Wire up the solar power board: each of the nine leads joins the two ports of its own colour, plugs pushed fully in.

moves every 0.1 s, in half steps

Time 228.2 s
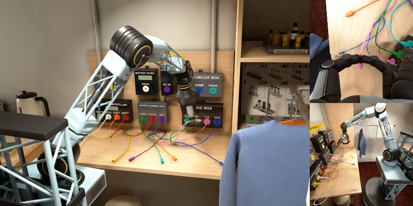C521 R542661607518598502493500600000t500486659i530617663m500508661r470617663e480548512

R484454522498436498500e507504469
R486456522498438498500e511506471
R486456524498438498500r500501500
R485458528498436498500
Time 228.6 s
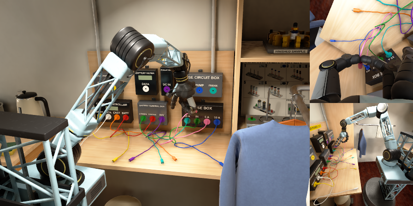C521 R539652612518598508451502587000t500486659i530617663m500508661r470617663e482549506

R487458527500436498500
R487460529500438498500r500502498
R487460533500438496500e528524483
R488464541500436496500
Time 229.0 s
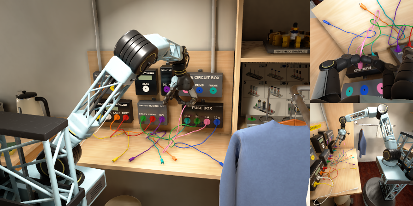C521 R536644618515598514418504558000t500486659i530617663m500508661r470618663e486552503

R491466549502436496500
R496474559502444496500
R503488572502458496500
R507500572502474498500
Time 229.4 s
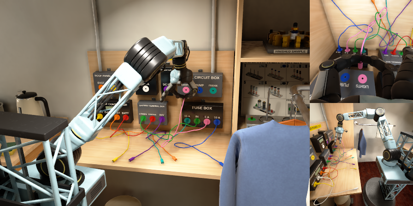C521 R535639630511597520403506523000t500486659i530617663m500508661r470616664e494559506

R507506554
R505504528
R501502512500500498500
R501502506r500504497e506506503
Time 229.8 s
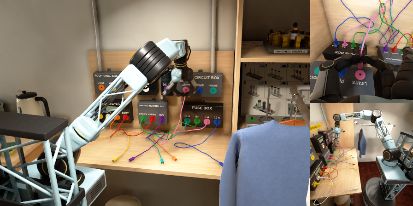C521 R536640637510597520402507518000t500486659i530617663m500508661r470616664e496563513

Ri500499501r500503497
R502500500502500500500i500498501r500503498
R500500500i500498502
hold
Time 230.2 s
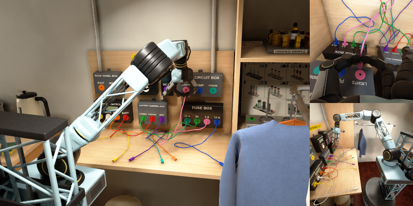C521 R537640638511597521402507517000t500486659i530615664m500508661r470616664e497564512

Ri500499501
Ri500499500r500502498
Ri500501499
Ri500500499
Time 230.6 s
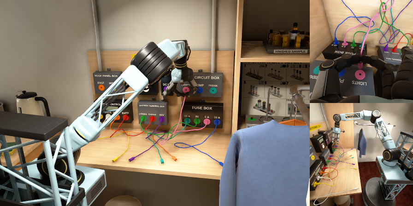C521 R536640638511597521402507517000t500486659i530615665m500508661r470615665e497564512

hold
Ri500499501
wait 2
R498498500
hold
